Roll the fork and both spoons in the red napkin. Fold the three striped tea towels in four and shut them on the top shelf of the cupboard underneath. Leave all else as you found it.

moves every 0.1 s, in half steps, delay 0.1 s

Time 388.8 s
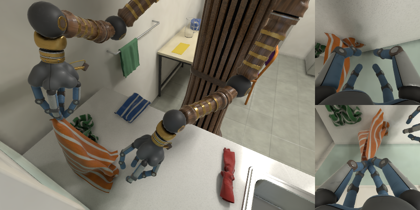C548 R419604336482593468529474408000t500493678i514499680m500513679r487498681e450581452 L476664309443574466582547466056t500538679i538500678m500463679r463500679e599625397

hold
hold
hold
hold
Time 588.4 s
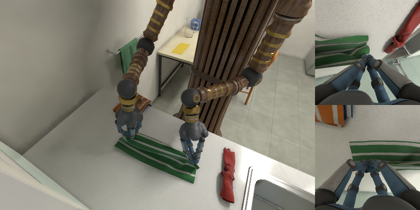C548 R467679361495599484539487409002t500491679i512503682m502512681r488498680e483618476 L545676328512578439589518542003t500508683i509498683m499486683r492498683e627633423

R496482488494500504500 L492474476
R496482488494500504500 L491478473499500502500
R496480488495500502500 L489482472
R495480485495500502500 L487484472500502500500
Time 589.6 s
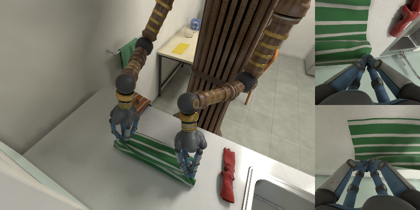C548 R462669351488595471539478411002t500491679i512503682m502512681r488498680e482617474 L536665309509578439590520538003t500508683i509498683m499486683r492498683e615631411

R494488483492502503500 L486500469499504502500
R493488485493502502500 L486502469
R493490485493502502500 L486502469500504500500
R494494483495504502500 L484502470500504500500
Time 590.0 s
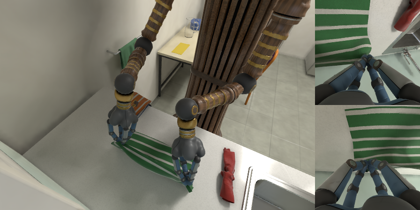C548 R460666346486593467538474411002t500491679i512503682m502512681r488498680e481616473 L532665301507578438591520536003t500508683i509498683m499486683r492498683e611630407

R494498483495504502500 L484500468
R492502482495504502500 L486502469500504500500
R490504481497504503500 L486504469
R492504482497506503500e486488482 L485506471499504502500
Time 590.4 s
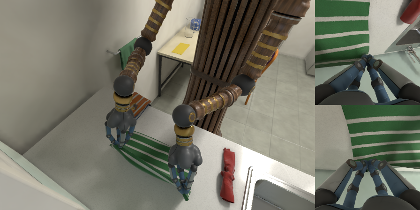C548 R458667342483592464535472411002t500490679i512503681m502512681r488498680e480616471 L529666294505578438592520533003t500508683i509498683m499486683r492498683e607628402

R492504482497506501500 L483504472499504502500
R489504483497504501500 L485506473500504500500
R490502486499504502500 L486506475500504500500
R492502488500504500500 L489504479
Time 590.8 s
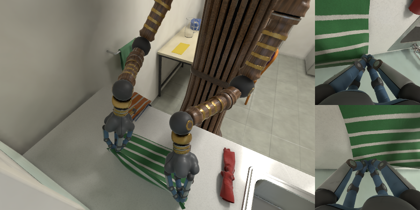C548 R455668337481591463532471410002t500490679i512503681m502512681r488498680e478614467 L525668287504579438593520531003t500508683i509499683m499486683r492498683e603626397

R495500492500504500500 L492504486
R497500497 L495500492499502502500
R500498500
L502498501
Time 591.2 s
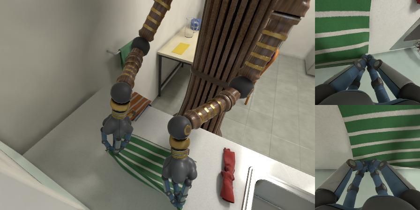C548 R454669335480591464530471409002t500490679i512503681m502512681r488498680e477612465 L523669284503578438593520530003t500508683i509499683m499486683r492498683e601625395

hold
hold
hold
hold
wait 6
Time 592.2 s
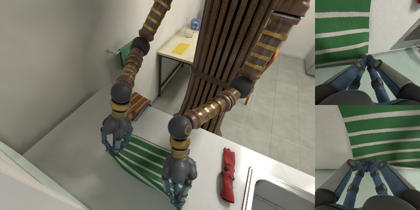C548 R454668336480591464530471409002t500490679i512503681m502512681r488498680e477612465 L523669284502578438593520529003t500508683i509499683m499486683r492498683e601625395

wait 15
L500498496
L497496492
R500498500 L497496490
L497498490
L497498490
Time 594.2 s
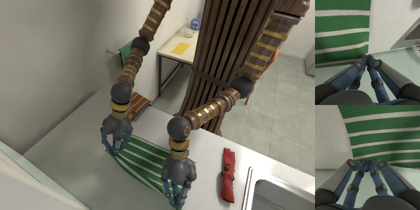C548 R454668335480591464530471409002t500490679i512503681m502512681r488498680e477612465 L522668283502578438593520529003t500508683i509499683m499486683r492498683e600625393

R499496502 L497496490
hold
hold
hold
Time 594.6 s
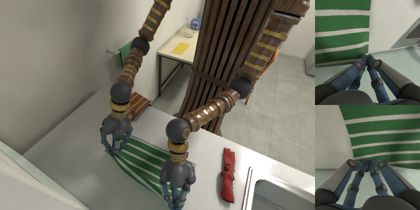C548 R453668335480591464530471409002t500490679i512503681m502512681r488498680e477612464 L521668281502578438593520530003t500508683i509498683m499486683r492498683e599624392

hold
R502496505 L504496506
R503492508500498500500 L508494514500498500500
R504486512503494499500 L513492522501496498500
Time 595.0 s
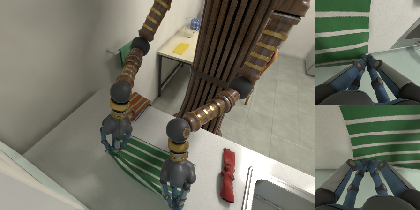C548 R453668335480591464530471409002t500490679i512503681m502512681r488498680e477612465 L521668281502578438593521529003t500508683i509498683m499486683r492498683e599624392

R504482517503494499500 L515490527499496497500
R504482519503496499500 L515490529498496499500
R506486519503498499500 L515490529498496499500
R506488519505498498500 L515488527500496500500
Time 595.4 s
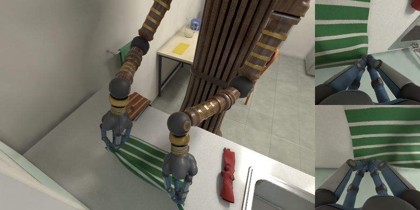C548 R454665339483592465534472410002t500490679i512503681m502512681r488498680e477612467 L524666287505578438593520532003t500508683i509498683m499486683r492498683e601625396

R507490520505500498500 L517490528501494498500
R506496517505500498500 L517494528
R509508516505500498500 L515496529
R509512516505500498500 L515494527
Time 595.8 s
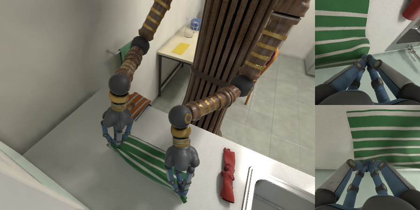C548 R455663342484593467534474410002t500490679i512503681m502512681r488498680e477613468 L526664293507578438592519535003t500508683i509498683m499486683r492498683e604627399

R509512516505500498500 L517494528
R507512515504500500500 L516494530
R509514516504500500500 L516496530
R509514516505500498500 L515502529
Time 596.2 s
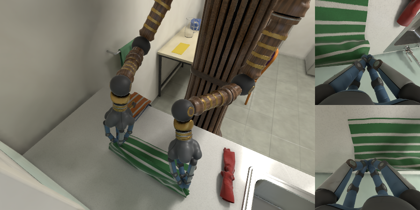C548 R457667346486595471534477409002t500490679i512503681m502512681r488498680e478614469 L530663300507578438592519535003t500508683i509498683m499486683r492498683e607629403

R509514516505500498500 L515506527
R509514516505500498500 L514512525
R509514516505500498500 L513516522
R510514514505500498500 L514520525
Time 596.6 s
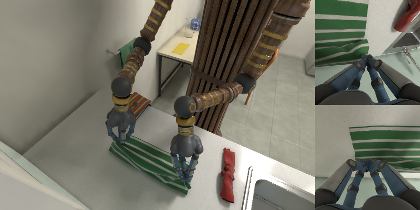C548 R459670349488596474533480408002t500490679i512503681m502512681r488498680e479615470 L532665305507578438592519535003t500508683i509498683m499486683r492498683e611630408

R510514514505500498500 L514520525
R508514514507500498500 L515518523
R507514515507500498500 L515518523
R508512514505500498500 L513520522
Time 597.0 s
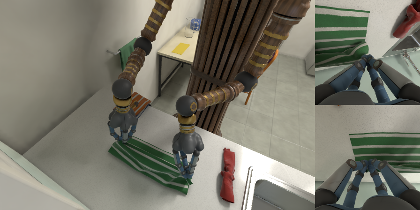C548 R460674352490597479533483407002t500490679i512503681m502512681r488498680e480616471 L535670311507578438592519535003t500508683i509498683m499486683r492498683e615631412

R510514514506502496500 L513522522
R509514516508502497500 L513520522
R509514516507500498500 L513520522502500501500
R508514514505500498500 L513522522503500499500
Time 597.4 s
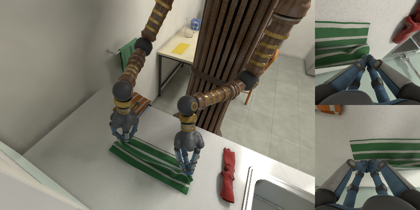C548 R462677355492598483532487406002t500490679i512503681m502512681r488498680e481616471 L537674315507578438592519535003t500508683i509498683m499486683r492498683e619632415

R508514514506500496500e491494495 L514520520
R508514514508500497500 L514520520
R508514514507500498500 L511520521
R506514511505500498500 L510518519
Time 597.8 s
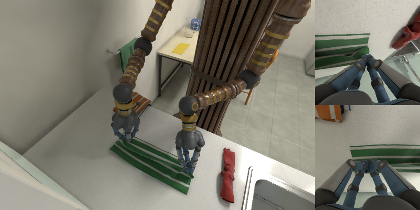C548 R463681358494599488532491406002t500491679i512503681m502512681r488498680e480616470 L540679320508579439592518535003t500508683i509498683m499486683r492498683e622632418

R506510511505500498500 L509516516
R505506508 L508512512
R504504506503500499500 L507506509
L504502506
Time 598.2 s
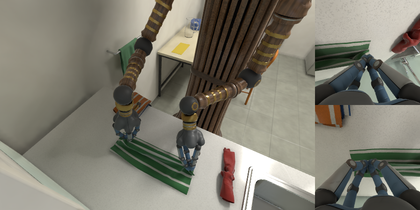C548 R464683360496599491532493405002t500491679i512503681m502512681r488498680e481616470 L541683323508579439592518535003t500508683i509498683m499486683r492498683e624633421

hold
hold
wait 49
R501500503 L503500503
R502504505503500499500 L503502508497500501500
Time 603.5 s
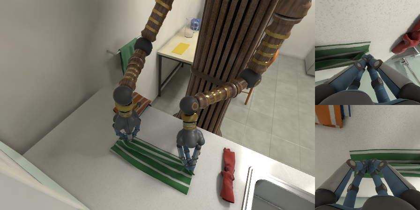C548 R464684360496600492532493405002t500491679i512503681m502512681r488498680e481616470 L541683323508579439592518535003t500508683i509498683m499486683r492498683e625633421

R503506510 L506506513494500504500
R504506512503500499500 L506508517492500505500
R504506512505498498500 L507508520492500505500
R504506512505498498500 L507506520492500503500
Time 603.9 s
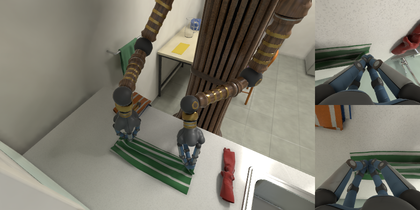C548 R465685362497600493531495405002t500491679i512503681m502512681r488498680e481616470 L542684325506577436591522534003t500508683i509498683m499486683r492498683e627633424

R503506510 L506508517492500503500
R504508512503500499500 L506508517492500503500
R504508512505500498500 L508508518490500505500
R505508510 L508508518490500505500
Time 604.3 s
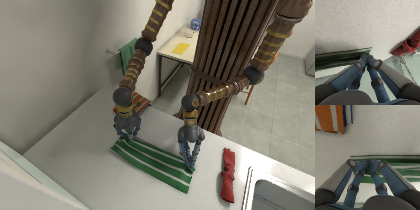C548 R465687364499600496532497405002t500491679i512503681m502512681r488498680e481616470 L542686329504573432591526533003t500508683i509498683m499486683r492498683e631633427

R505506508503500499500 L507508515492500503500
R505506508503500499500 L506506511495500502500
R503504508 L505504508497500503500
L504502506497500503500
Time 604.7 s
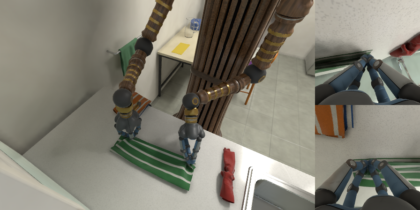C548 R466689366500600499532499405002t500491679i512503681m502512681r488498680e481616470 L544688332502569427590530532003t500508683i509499683m499486683r492498683e635632430

hold
R504498501
hold
hold
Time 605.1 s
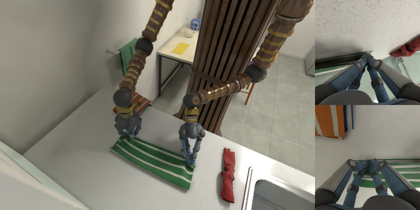C548 R466689367500600499532499405002t500491679i512503681m502512681r488498680e482616471 L544688333502568426590532531003t500508683i509499683m499486683r492498683e636632431

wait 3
Rt500508494i480497487m498482487r516502489 L503496503t500484490i476501486m501524484r524502486
Rt500489499i505497496m498505496r495502496 Lt500501496i498501495m501504493r502502495
Rt500477501i523497498m498527500r477502499 Lt500518496i516502497m501484498r482502498
Rt500472501i530497500m498529500r472503500 L502498501t500520497i521501496m502482499r478502496
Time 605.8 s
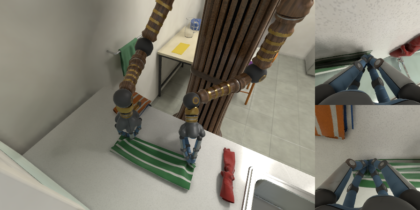C548 R466689367500600499532499405003t500489678i513502680m502512679r487498678e482617471 L544688333501568426590532531005t500510682i509499683m498485682r491498683e636632431

Rt500478501i525499501m500526501r475501502 L502496501i525500495m502482498r476501497
Rt500489500i512500500m500511499r488501501 L502494501i514500499m500492499r487501499
Rm500503500 Li505500500m500499499r496500500
R502496501 L504498501t500501499i499500501
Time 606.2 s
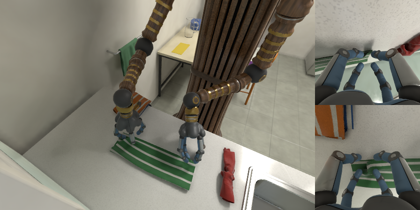C548 R466689367500600499532499405060t500461679i540500679m500540679r460500679e482617471 L544687333502568426590532531041t500529679i531500678m500469678r469500678e636632431

L503496503
Lr501500500
L502496501
R501498503 L502496501
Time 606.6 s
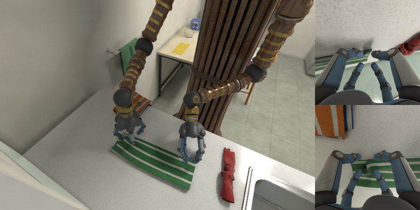C548 R466689367500600499532499405061t500460679i540500679m500540679r460500679e482616471 L544686333502568427590532531040t500530678i530500679m500470679r470500679e636632432

hold
L501496503
hold
hold
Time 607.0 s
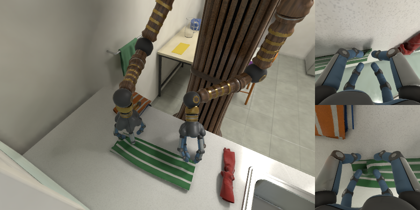C548 R466689367500600499532499405061t500460679i540500679m500540679r460500679e482617471 L544686333502568427590532531040t500530678i530500679m500470679r470500679e636632432

L504498501
hold
hold
R502492501 L504490501
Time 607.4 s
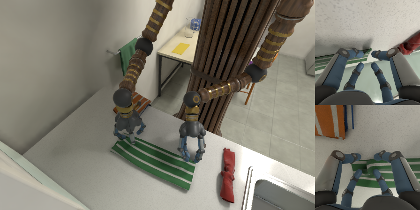C548 R466689367500600499532499405061t500460679i540500679m500540679r460500679e482617471 L544686333502568427590532531040t500530678i530500679m500470679r470500679e636632432

R502484501 L507480503
R502476501 L509472504503500499500
R503472503 L509468504506502500500
R503472503 L507466503513504501500
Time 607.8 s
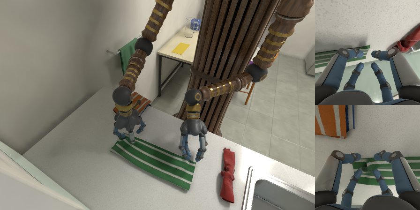C548 R466685367500600499532499405061t500460679i540500679m500540679r460500679e481616471 L545681334502569428590531531040t500530678i530500679m500470679r470500679e637632432

R502472501 L504470500519506501500
R502470501 L501472498522506500500
R502470501 L501472498523506500500
R502472501e483488494 L503472499523508500500
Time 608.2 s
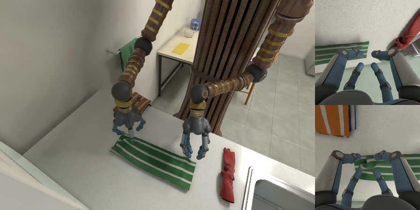C548 R466679367500600499532499405061t500460679i540500679m500540679r460500679e480616471 L546675334498578438591527531040t500530678i530500679m500470679r470500679e636632432

R502470501e484488492 L503472497523508500500
R501472503 L503474499521506502500
R501478503 L503480499517504500500
R502484501 L503484499511504500500
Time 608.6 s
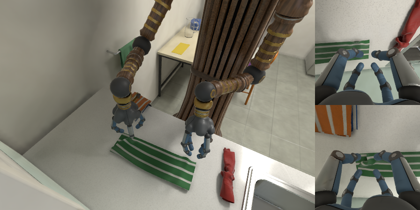C548 R466674367500600499532499405061t500460679i540500679m500540679r460500679e478615471 L546670334495587452593523530040t500530678i530500679m500470679r470500679e633632428

R502490501 L502488501509502499500
R502494501
hold
hold
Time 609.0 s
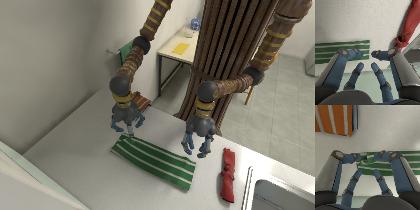C548 R466672366500600499532499405061t500460679i540500679m500540679r460500679e478614470 L546669334494590457593520530040t500530678i530500679m500470679r470500679e630633426

hold
R498498499500494500500t500495500i505500500m500505500r495500500 L494500504501494503500t500506500i506500500m500494500r494500500
R493498495500486500500 L486502508506486502500t500512500i512500500m500488500r488500500
R488498491500476500500 L479504511509478504500t500514500i514500500m500486500r486500500
R483498487500470500500t500499500 L473508513511472504500
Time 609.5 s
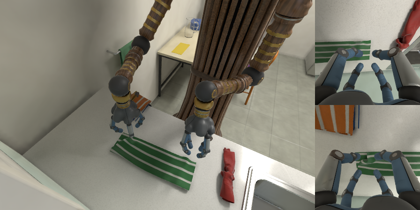C548 R465672366500600499537499407067t500456679i543500679m500543679r457500679e477613470 L544669335496591458591521535050t500535678i534500679m500466679r466500679e629633424

R484496485500468500500 L470508516513470505500
R484494485500466500500 L469508518513468505500
R483496487500466500500 L472506517513468505500r499500500
R482496487500466500500 L472506517513470505500
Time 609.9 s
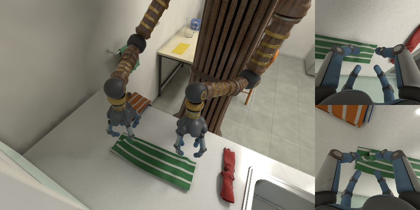C548 R462672363500600499555499417070t500455679i545500679m500545679r455500679e471609467 L539671338500593464582520554069t500545678i544500679m500456679r456500679e622632418

R483496487500468500500 L473506515515470506500
R483496487500468500500 L471506515515470506500
R486496486500468500500 L471506515512470507500
R486496486497466501500 L470506516512470507500
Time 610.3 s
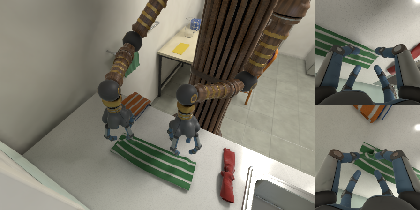C548 R457671360501600500577500436070t500455679i545500679m500545679r455500679e467604464 L531673342504597476563516576070t500545678i545500679m500455679r456500679e614631412

R483498487497466501500e476474484 L470506516513468505500
R483498487500468500500 L466506515511468506500
R483496487500468500500 L465506514509468505500
R485498488500468500500 L463504512509468505500
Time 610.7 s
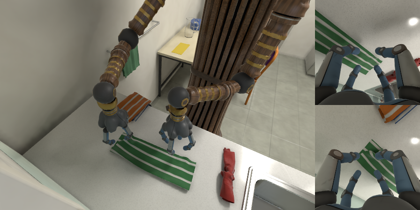C548 R453671356500600500591500458070t500455679i545500679m500545679r455500679e462599461 L524675345505599485543511590070t500545678i545500679m500455679r456500679e608629407

R485498488500468500500 L465506512508468507500
R486498486500468500500 L465506514508468507500
R486496486498466499500 L464504516508468507500
R487496489498466499500 L463504514508468507500
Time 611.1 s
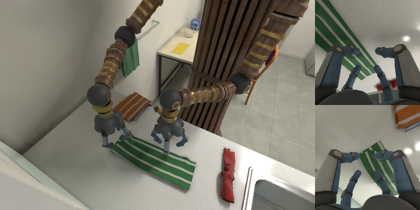C548 R449671353501600500598499481070t500455679i545500679m500545679r455500679e459594457 L515676348504600492519507598070t500545678i545500679m500455679r456500679e602628404

R488498487499468502500 L465506512509468505500
R490500488499468502500 L465506512509468505500
R494498487500468500500 L472516511505468504500
R492498488500468500500 L482526508501468503500
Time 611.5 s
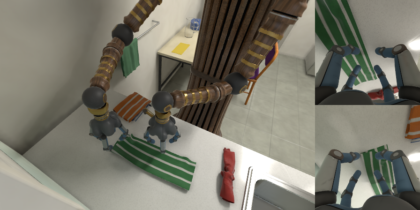C548 R446671350501600500600499507070t500455679i545500679m500545679r455500679e457591454 L506678351501600499493501600070t500545678i545500679m500455679r456500679e596625401

R494498489500472500500 L492528505499472502500
R497498492499476502500 L495524507499476502500
R498496493499482502500 L498516506499482502500
R500498496500488500500 L499510502499488502500
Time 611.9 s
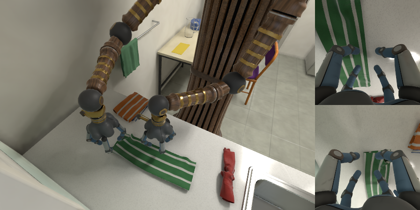C548 R444672348501600501596499526070t500455679i545500679m500545679r455500679e456587451 L503683353501600500474500597070t500545678i545500679m500455679r456500679e595625402

hold
L502500501
hold
hold
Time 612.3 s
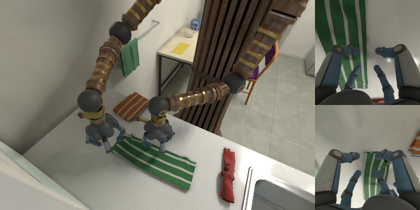C548 R443672347501600501594499534070t500455679i545500679m500545679r455500679e456587449 L502685353500600500467500594070t500545678i545500679m500455679r456500679e595625402

hold
hold
L504500500
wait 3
L502502501
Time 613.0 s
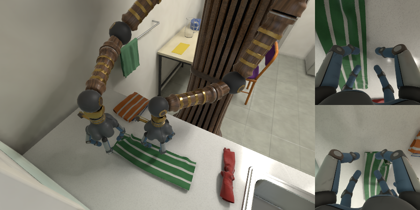C548 R443672347501600501594499534070t500455679i545500679m500545679r455500679e456587450 L503686353500600500467500594070t500545678i545500679m500455679r456500679e595625402

L502506501
L503510499
L504514500
L504516500
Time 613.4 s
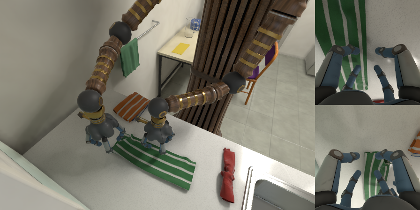C548 R443672347501600501594499533070t500455679i545500679m500545679r455500679e456587450 L502687353500600500467500594070t500545678i545500679m500455679r456500679e595625402

L504516500
L503512499
L502510501
L502508501
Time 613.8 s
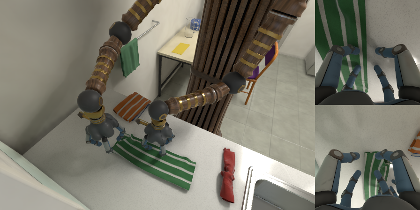C548 R443672347501600501594499533070t500455679i545500679m500545679r455500679e456587450 L503691353500600500467500594070t500545678i545500679m500455679r456500679e595625402

hold
R504498501 L504504501
hold
Li501500501
hold
Lm501499501
Li502500501
Lt500498501i498500501m501501501r503500500
L504504500t500496500i496500500m500504500r505500500
